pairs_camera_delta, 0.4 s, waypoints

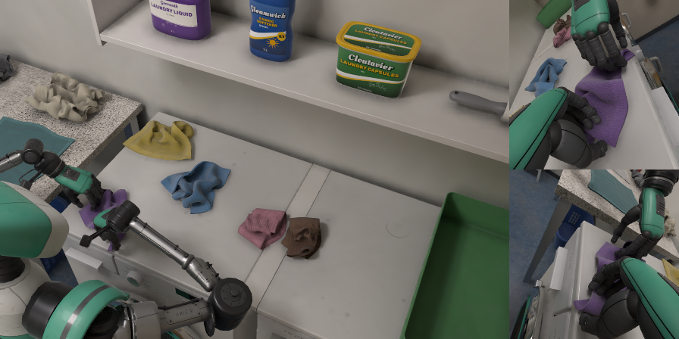R -400 200 1451, 0 69 72, -69 -53 50, 37, tips 15 21 124, 21 73 125, 4 73 125, -12 73 122, -28 75 109. L -497 106 1539, 4 69 73, -98 -10 15, 24, tips 15 -27 124, 21 -66 125, 4 -66 125, -12 -67 122, -28 -70 109. Base. Camera 2066, 0 -69 -72

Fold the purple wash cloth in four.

R: position x=+0 y=+10 z=+11 grip=+1 thumb thumb_x=+0 thumb_y=+0 thumb_z=+0 index index_x=+0 index_y=+0 index_z=+0 middle middle_x=+0 middle_y=+0 middle_z=+0 ring ring_x=+0 ring_y=+0 ring_z=+0 little little_x=+0 little_y=+0 little_z=+0 | L: position x=+0 y=+5 z=+6 rotation rx=+0.0 ry=-0.2 rz=+0.1 grip=+1 thumb thumb_x=+0 thumb_y=+0 thumb_z=+0 index index_x=+0 index_y=+0 index_z=+0 middle middle_x=+0 middle_y=-1 middle_z=-1 ring ring_x=-1 ring_y=-1 ring_z=+0 little little_x=+0 little_y=+0 little_z=+0 | base forward=+0 left=+0 turn_left=+0.0
